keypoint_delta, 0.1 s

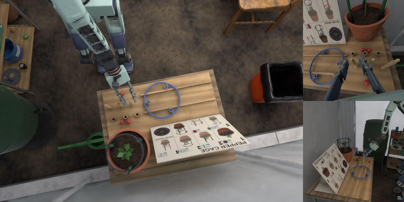R -112 982 171, 28 77 -57, -89 0 -45, 40. Base. Camera 1097, 0 99 17, 100 0 0

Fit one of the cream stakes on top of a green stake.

R501505497466500483534500517 B500500500
